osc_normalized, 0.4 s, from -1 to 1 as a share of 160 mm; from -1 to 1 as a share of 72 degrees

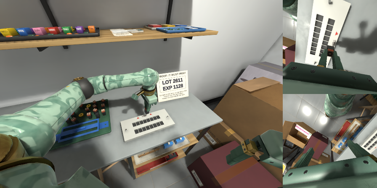R 329 -200 1057, -1 0 -100, 0 100 0, 110. L 514 169 916, 0 0 -100, 65 76 0, 17. Base. Head 26 40. Camera 159 36 1344, 69 33 -64, 43 -90 0

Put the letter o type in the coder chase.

[0.000, 0.000, 0.000, 0.000, 0.000, 0.000, -1.00, 0.097, -0.242, -0.060, -0.001, 0.000, -0.043, 0.99, 0.000, 0.000, 0.000, 0.000, 0.000]
